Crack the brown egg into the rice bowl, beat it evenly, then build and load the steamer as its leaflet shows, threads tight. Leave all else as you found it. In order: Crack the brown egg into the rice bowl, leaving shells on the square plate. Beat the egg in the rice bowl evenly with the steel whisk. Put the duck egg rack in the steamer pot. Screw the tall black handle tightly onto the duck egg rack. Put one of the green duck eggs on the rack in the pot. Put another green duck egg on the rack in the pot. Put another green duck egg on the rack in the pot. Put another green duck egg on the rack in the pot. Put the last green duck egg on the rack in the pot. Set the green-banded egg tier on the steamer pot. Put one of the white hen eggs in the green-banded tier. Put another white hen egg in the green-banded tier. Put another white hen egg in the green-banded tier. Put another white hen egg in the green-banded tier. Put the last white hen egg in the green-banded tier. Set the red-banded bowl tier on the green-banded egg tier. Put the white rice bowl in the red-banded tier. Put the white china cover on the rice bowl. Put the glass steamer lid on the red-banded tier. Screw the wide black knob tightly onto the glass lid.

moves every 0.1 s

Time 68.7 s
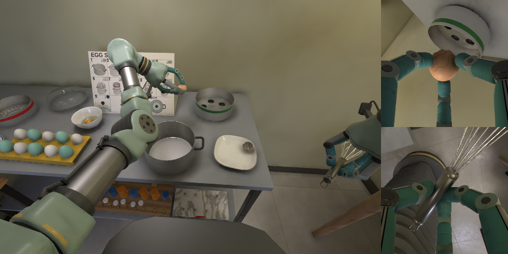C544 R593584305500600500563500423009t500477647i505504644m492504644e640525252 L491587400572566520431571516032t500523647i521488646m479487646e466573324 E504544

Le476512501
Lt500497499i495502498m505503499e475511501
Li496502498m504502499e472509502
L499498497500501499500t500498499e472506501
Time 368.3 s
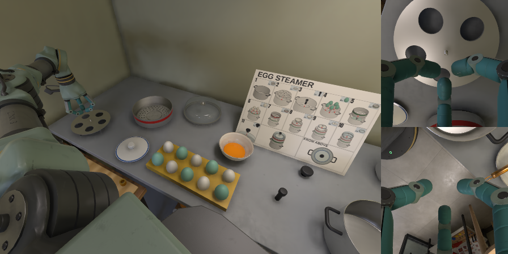C544 R621584236501600500596499472036t500474646i522513647m478513647e629528166 L381616400500600500440500580014t500517633i512493632m488493633e398551332 E540544

Lt500498498i497502498m503502498
Lt500498500i500500501m500501500
Lt500498499i498501499m503502499
R500499499 Lt500496498i496502497m504502497
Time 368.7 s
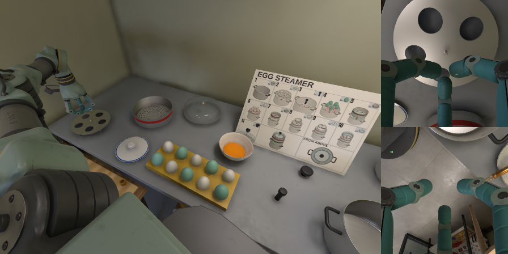C544 R621584236501600500596500473036t500474646i522513647m478513647e629528166 L381616400500600500440500580010t500515632i511494632m489494632e397551332 E540544

Lt500499500i501499500m499499500
L501497498t500500501
R501499498 L502497497m497498502
hold
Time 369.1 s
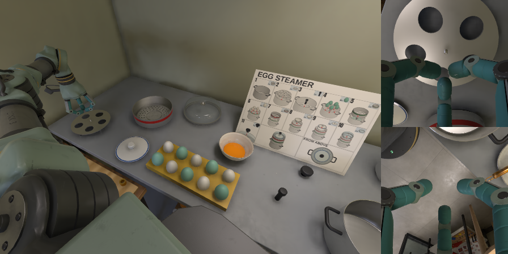C544 R621583236501600500596500473036t500474646i522513647m478513647e629528166 L382616400500600500440500580011t500514632i511493632m488493632e397551331 E540544

hold
L500498498
hold
hold
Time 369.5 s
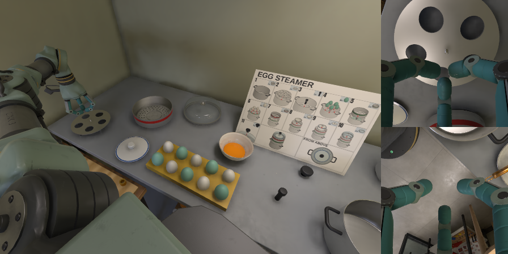C544 R621583236500600500596500473036t500474646i522513647m478513647e629528166 L382616400500600500440500580011t500514632i512493632m488493632e397552331 E540544

L500511500
L501523501
L501532501
L501531501e512503512
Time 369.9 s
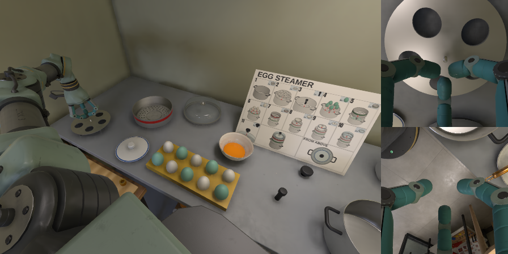C544 R621583236501600500596500473036t500474646i522513647m478513647e629528166 L382624401500600500440500580011t500514632i512493632m488493632e399551333 E540544

Re500496501 L500526500e511506509
L500520499e508508507
L500512498
L500507498
